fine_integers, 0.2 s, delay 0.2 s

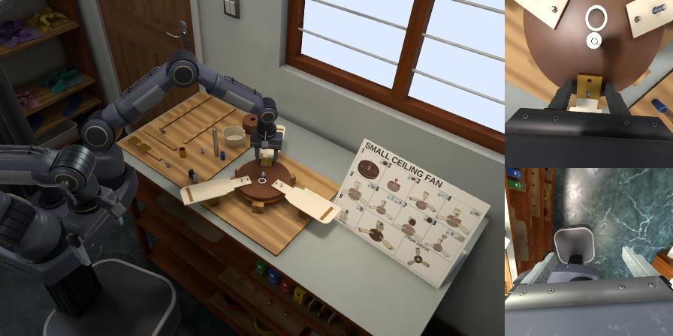R 395 -206 400, 0 0 -100, 0 -100 0, 110. L 523 487 94, 1 -1 -100, -97 -23 -1, 54. Base. Camera 948 -627 1201, -29 66 -69, 92 39 -1
39499,-20638,39971,31415,-23,-22,11000,52288,48694,9435,-24573,19535,-248,5441,0,0,0

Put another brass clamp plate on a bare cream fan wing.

39517,-20639,39964,31423,-22,-9,11000,51723,49188,11400,-24621,19486,-240,5441,-11,-4,0
